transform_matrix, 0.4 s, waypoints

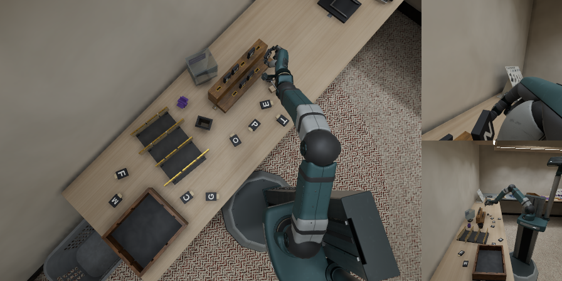R -70 -742 217, 25 -66 -71, -66 -65 38, 22, tips 14 21 124, 15 71 125, 7 45 63. Base. Camera 316 -235 1221, -4 -18 -98, -97 23 0
matrix: 0.706 -0.664 0.246 -0.070 -0.377 -0.646 -0.663 -0.742 0.600 0.375 -0.707 0.217; gripper: 0.022; thumb: 0.014 0.021 0.124; index: 0.015 0.071 0.125; middle: 0.007 0.045 0.063
base: 0.000 0.000 0.000

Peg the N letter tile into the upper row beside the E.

matrix: 0.428 -0.820 0.380 -0.081 -0.511 -0.567 -0.646 -0.813 0.745 0.082 -0.662 0.186; gripper: 0.006; thumb: 0.015 0.037 0.120; index: 0.017 0.056 0.121
base: 0.000 0.000 -0.001
